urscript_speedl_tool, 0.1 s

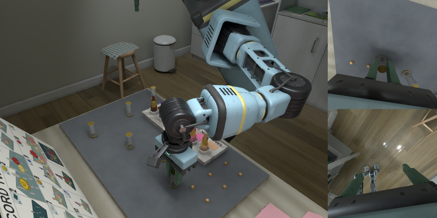R -145 369 1461, 0 100 0, -6 0 100, 110. L 32 564 459, 1 100 1, -62 0 78, 23. Base. Camera 614, 0 59 81, 100 0 0

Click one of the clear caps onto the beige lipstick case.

speedl(in_tool([0.000, 0.000, 0.000, 0.00, 0.00, 0.00]), a=5) # right
rq_move(0) # right
speedl(in_tool([-0.002, 0.002, -0.107, 0.00, 0.00, 0.00]), a=5) # left
rq_move(255) # left
set_base([0.000, 0.000, 0.00])
